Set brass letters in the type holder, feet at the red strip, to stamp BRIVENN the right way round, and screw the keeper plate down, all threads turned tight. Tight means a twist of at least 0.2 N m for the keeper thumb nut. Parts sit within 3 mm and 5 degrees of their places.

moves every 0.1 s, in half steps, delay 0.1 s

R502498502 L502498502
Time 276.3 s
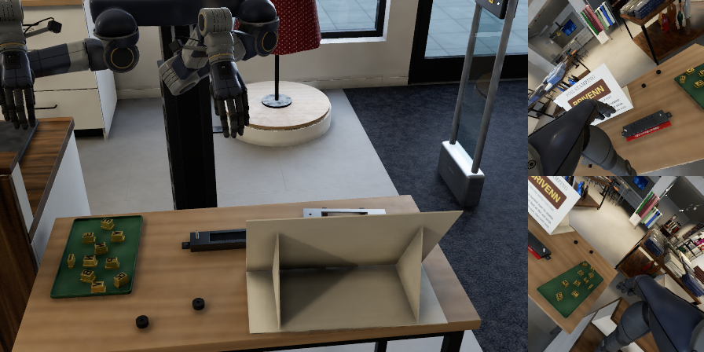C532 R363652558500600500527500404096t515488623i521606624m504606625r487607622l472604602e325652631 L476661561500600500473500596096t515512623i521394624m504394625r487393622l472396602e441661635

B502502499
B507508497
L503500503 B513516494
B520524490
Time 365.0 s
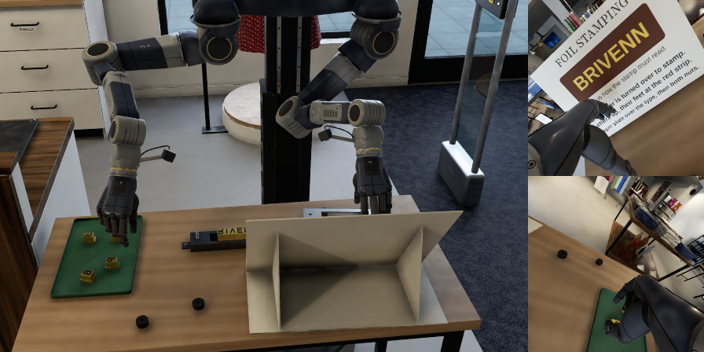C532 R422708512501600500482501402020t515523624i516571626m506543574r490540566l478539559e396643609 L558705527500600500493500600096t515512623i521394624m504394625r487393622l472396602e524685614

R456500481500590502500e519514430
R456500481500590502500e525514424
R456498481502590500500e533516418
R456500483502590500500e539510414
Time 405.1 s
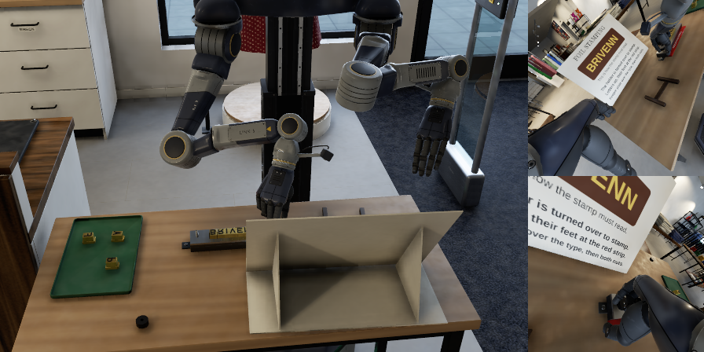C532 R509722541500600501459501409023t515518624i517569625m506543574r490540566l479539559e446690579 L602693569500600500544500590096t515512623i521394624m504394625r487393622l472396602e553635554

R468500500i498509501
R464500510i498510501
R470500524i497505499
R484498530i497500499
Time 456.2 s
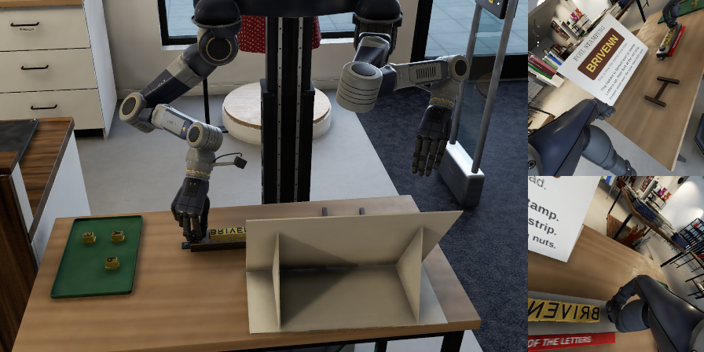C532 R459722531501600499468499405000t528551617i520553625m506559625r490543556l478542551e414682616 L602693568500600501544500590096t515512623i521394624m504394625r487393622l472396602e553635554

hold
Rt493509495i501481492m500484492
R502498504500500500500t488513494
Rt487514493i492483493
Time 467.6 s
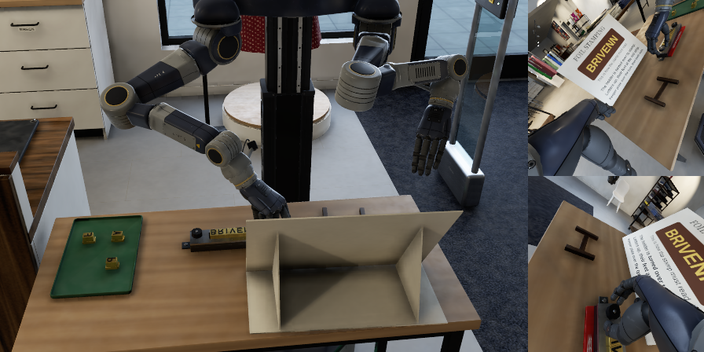C532 R503722537500600500591500458037t515521624i524573625m506573625r490540566l478539560e411660582 L601693569500600500544500590096t515512623i521394624m504394625r487393622l472396602e553635554

Ri500495500m500495500
Rt500503500i500495500m500495500
Rt500503500i500495500m500495500
Ri500495500m500495500
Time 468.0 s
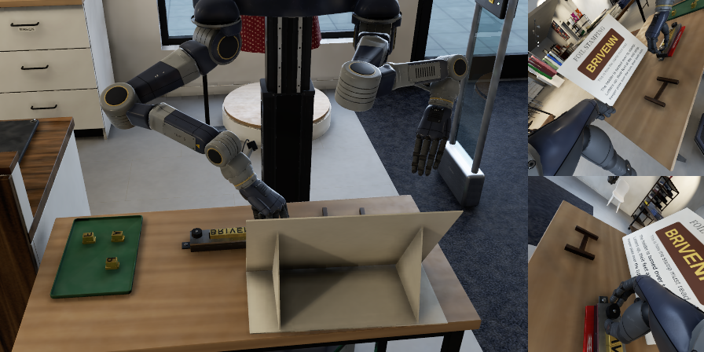C532 R503722537500600500591500458029t515524624i524568625m506568625r490540566l478539560e411660582 L601693569500600500544500590096t515512623i521394624m504394625r487393622l472396602e553635554

Rt500504500i500495500m500495500
Ri500495500m500495500
Rt500505500i499500500m500501500
Rt500501500i499498500m500499500
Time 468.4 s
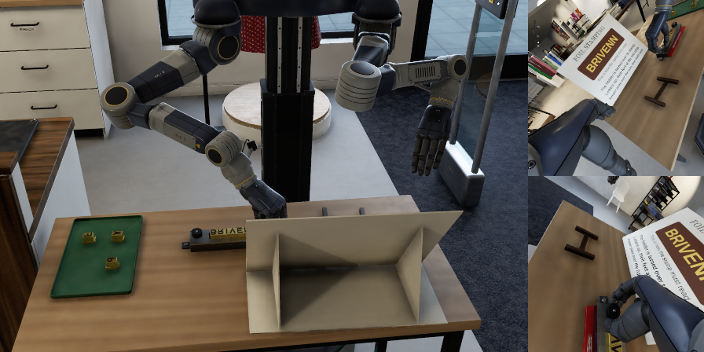C532 R503722537500600500591500458022t515526624i524563626m506563625r490540566l478539560e411660582 L601693569500600500544500590096t515512623i521394624m504394625r487393622l472396602e553635554

Rt501513497i499493498m500494498r500500499l501501499
Rt502524492i498486495m499488495r500500497l501500497
Rt503532488i497482493m499484493
R500502502500502500500r500500497l501500497
R498502502500510500500t503531488i497481493r500500497l501501497
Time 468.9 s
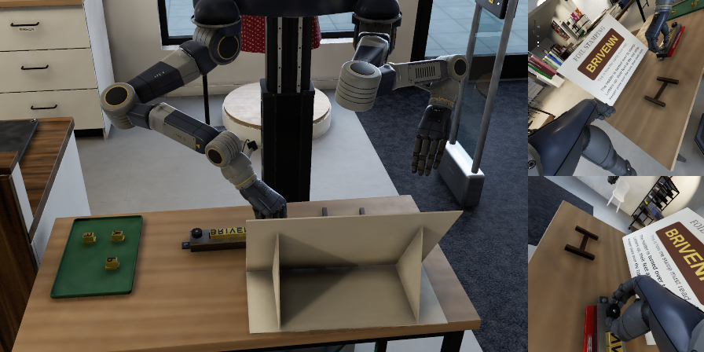C532 R503722537500600500591500458019t516528624i524562626m506561625r490540563l479539557e411660582 L601693569500600500544500590096t515512623i521394624m504394625r487393622l472396602e553635554

R498502502500520500500
R498504502500530500500r500500497l500500498
R498504502500538500500r500501497l500500498
R498504502500544502500
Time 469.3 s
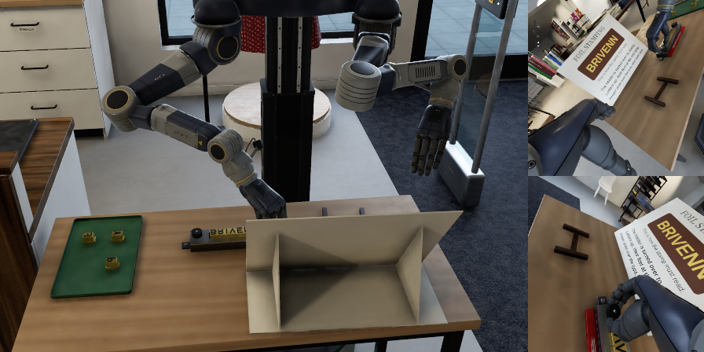C532 R503722537500600500584500446018t513529624i526562626m506561625r490540561l479540555e411663585 L601693569500600500544500590096t515512623i521394624m504394625r487393622l472396602e553635554

R498502500500544502500t508530488m500484493r500501497l500501498
R496502498500538502500
R496502498500528502500t513531488r500501498
R494502500500516502500
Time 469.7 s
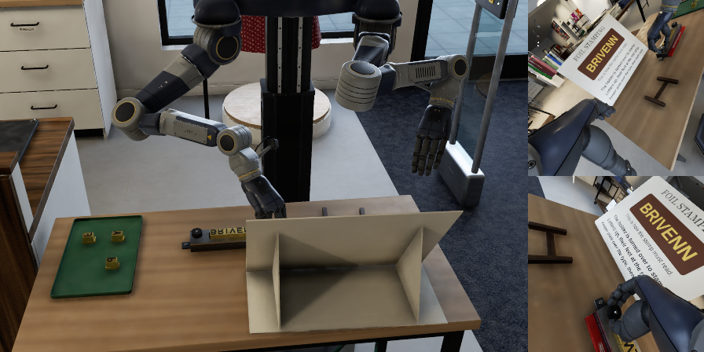C532 R504722537501600500564500423017t508529623i526560626m507562625r490541557l479541552e415673590 L602693569500600500544500590096t515512623i521394624m504394625r487393622l472396602e553635554

R494502500t516531487m498483492r500501499l500501499
hold
R494502500500504502500
Rt518531487i494483492r499501500
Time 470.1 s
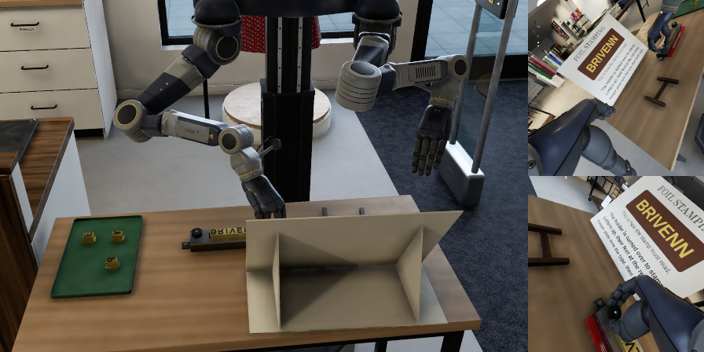C532 R504722537501600500561500421017t508529623i527560626m507562625r490542556l478541551e416675591 L602693569500600500544500590096t515512623i521394624m504394625r487393622l472396602e553635554

hold
R494502500500510502500
R494502500500518502500t519532487i494482492
R494502498500524502500
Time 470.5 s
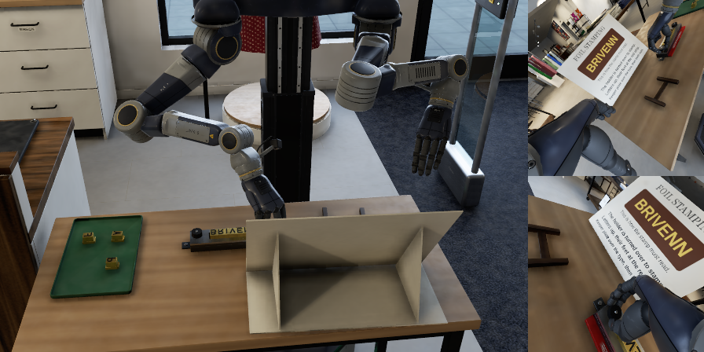C532 R504722537501600500559499419017t509529623i527560625m507562625r490543556l478542551e416676592 L602693569500600500544500590096t515512623i521394624m504394625r487393622l472396602e553635554

R494502498500528502500
R494502498500528502500t519532486i493481491
R498502502500520502500t515532486i495483493
R498502502500512502500
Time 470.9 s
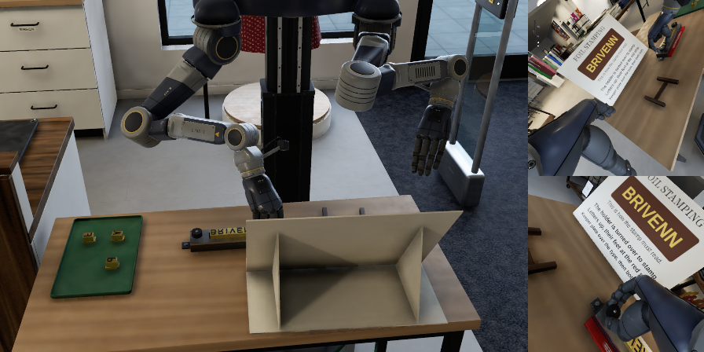C532 R503722537501600500544500410017t518529624i523560625m507561625r490543556l478542551e420681594 L601693569500600500544500590096t515512623i521394624m504394625r487393622l472396602e553635554

Rt508532487i498482493
hold
Rt504531487m498486493
R500498502500500500500
